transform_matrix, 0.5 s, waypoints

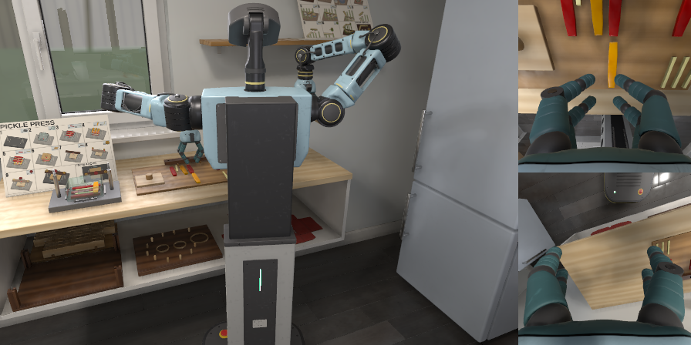R 348 -219 317, 0 0 -100, 0 100 0, 112, tips 19 -66 131, 19 66 131, -19 66 131, -19 -66 131. L 413 241 109, -1 1 -100, 28 -96 -2, 25, tips 19 21 131, 19 -20 131, -19 -21 131, -19 21 131. Base. Camera -1078 95 656, 92 -9 -38, -9 -100 1
right matrix: -1.000 0.000 -0.001 0.348 0.000 1.000 0.000 -0.219 0.001 0.000 -1.000 0.317; gripper: 0.112; thumb: 0.019 -0.066 0.131; index: 0.019 0.066 0.131; middle: -0.019 0.066 0.131; ring: -0.019 -0.066 0.131
left matrix: 0.960 0.278 -0.011 0.413 0.278 -0.960 0.014 0.241 -0.007 -0.016 -1.000 0.109; gripper: 0.025; thumb: 0.019 0.021 0.131; index: 0.019 -0.020 0.131; middle: -0.019 -0.021 0.131; ring: -0.019 0.021 0.131
base: 0.000 0.000 0.000

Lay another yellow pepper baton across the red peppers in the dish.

right matrix: -1.000 0.000 -0.001 0.348 0.000 1.000 0.001 -0.219 0.001 0.001 -1.000 0.317
left matrix: 0.960 0.279 0.000 0.419 0.279 -0.960 -0.001 0.228 -0.001 0.001 -1.000 0.025; thumb: 0.019 0.020 0.131; index: 0.019 -0.021 0.131; ring: -0.019 0.020 0.131
